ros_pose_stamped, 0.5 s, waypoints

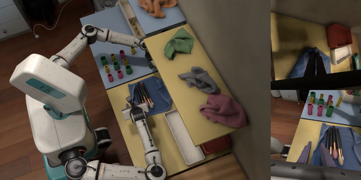R 369 94 49, 2 65 -76, 100 -2 1, 34. L 605 146 50, 22 -67 -70, 1 -72 69, 4. Base. Camera 267 -600 1515, 9 46 -88, 93 -35 -9
right_pose: {position: {x: 0.3693, y: 0.0937, z: 0.0490}, orientation: {x: -0.668, y: -0.660, z: -0.248, w: 0.238}}
right_gripper: {position: 0.0336}
left_pose: {position: {x: 0.6054, y: 0.1456, z: 0.0502}, orientation: {x: 0.922, y: 0.045, z: 0.104, w: 0.370}}
left_gripper: {position: 0.0043}
base: {forward: 0.0000, left: 0.0000, turn_left: 0.000}

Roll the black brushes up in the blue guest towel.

right_pose: {position: {x: 0.3763, y: 0.0944, z: 0.0267}, orientation: {x: -0.675, y: -0.652, z: -0.260, w: 0.227}}
left_pose: {position: {x: 0.6054, y: 0.1455, z: 0.0503}, orientation: {x: 0.922, y: 0.045, z: 0.104, w: 0.372}}
left_gripper: {position: 0.0000}
base: {forward: -0.0001, left: -0.0001, turn_left: 0.000}
